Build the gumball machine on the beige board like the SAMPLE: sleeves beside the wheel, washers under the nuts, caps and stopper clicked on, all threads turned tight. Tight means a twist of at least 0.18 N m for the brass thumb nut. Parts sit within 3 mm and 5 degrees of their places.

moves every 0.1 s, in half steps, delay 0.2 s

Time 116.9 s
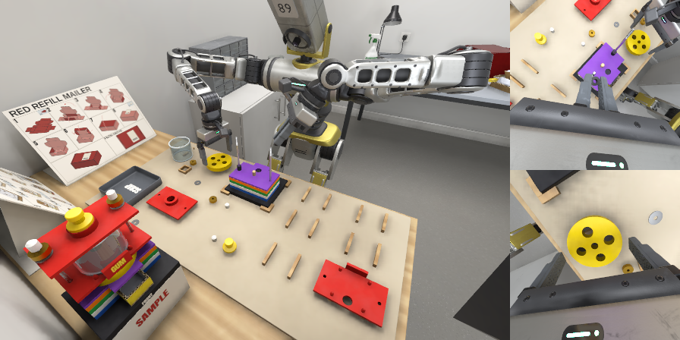C538 R457631436500600500432500427110e420560496 L508589394443582500501500600013e612544388

hold
L485502497
L470502493
L476504495
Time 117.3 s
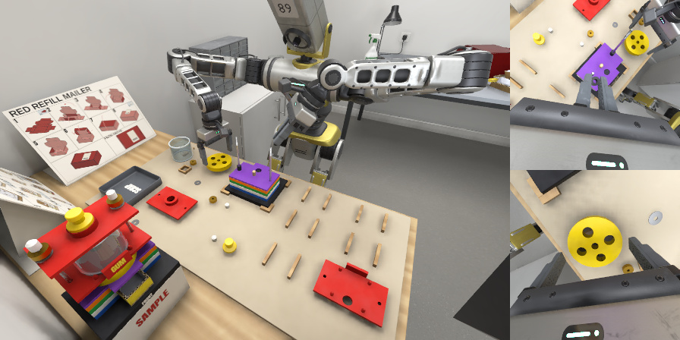C538 R457631436500600500432500427110e420560496 L508589394443582501501500600013e612544388

L491504498
L501504498
L500508500
L500516500
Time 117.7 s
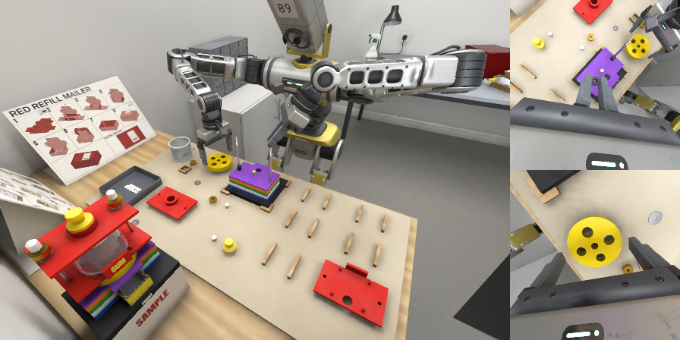C538 R457631436500600500432500427110e420560496 L504590394443582501501500600013e607543387

L502522501
L502532501
L498528499
L500526500
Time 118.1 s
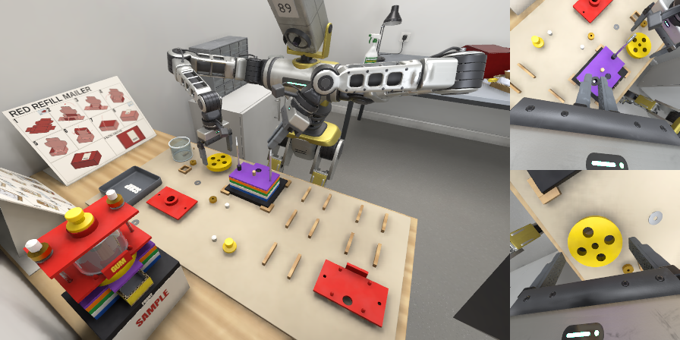C538 R457631436500600500432500427110e420560496 L504593394443582501501500600013e608544387

L500522500
L500514500e499498502
Re502492501
hold
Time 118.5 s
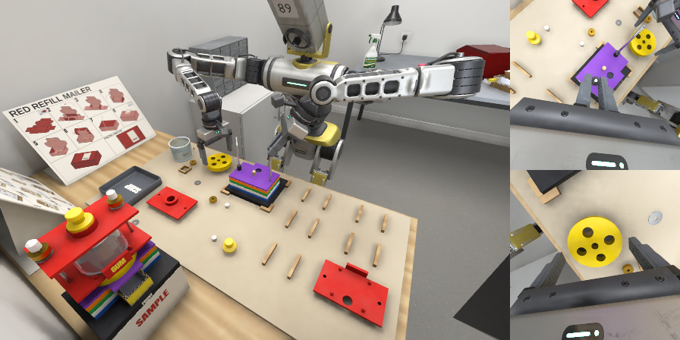C538 R457631436500600500432500427110e420560496 L504599394443582501501500600013e607546386

hold
R500516500 L500520500
R500530500 L500544500
R500534500500500503500 L500566500
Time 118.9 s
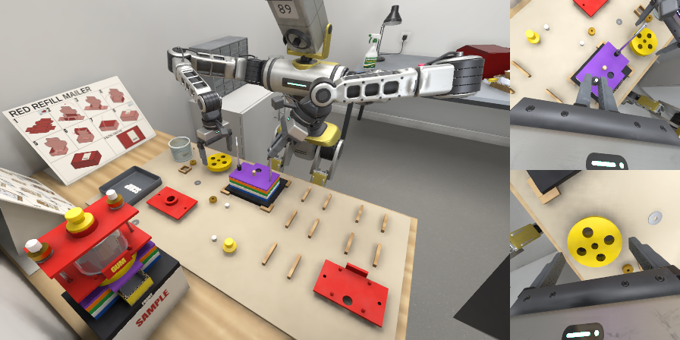C538 R457631436500600500432500427110e421559496 L504599394443582501501500600013e607546386

R500528500 L500576500
R500518500500500500500 L500572500e484520488
L500562500
L500546500
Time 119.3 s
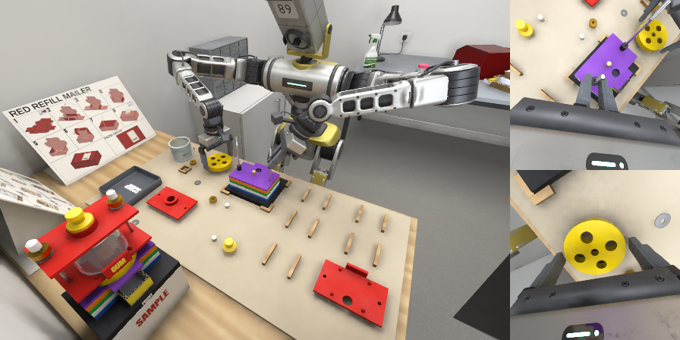C538 R457637436499600500432500427110e421561494 L504612394443582501501500600013e605550384

L500534500
L500516500
hold
hold
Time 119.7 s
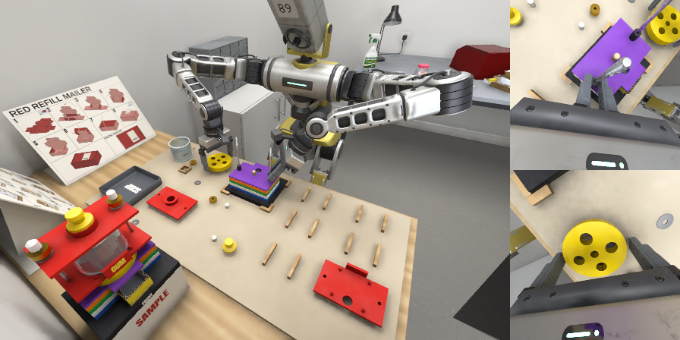C538 R457638436500600500432500427110e421561494 L504622394443582501501500600013e603553382

R500500500500500500484 L500500500
hold
hold
R500500500500500500495
